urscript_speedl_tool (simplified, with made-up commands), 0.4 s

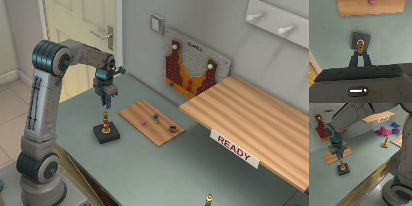R -163 1062 1313, 1 100 1, 69 0 -73, 15. Base. Camera 2101, 3 62 78, 100 -4 0

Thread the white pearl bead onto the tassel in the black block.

speedl(in_tool([-0.017, -0.001, 0.010, 0.00, 0.00, 0.00]), a=5)
rq_move(254)
set_base([0.000, 0.000, 0.000])
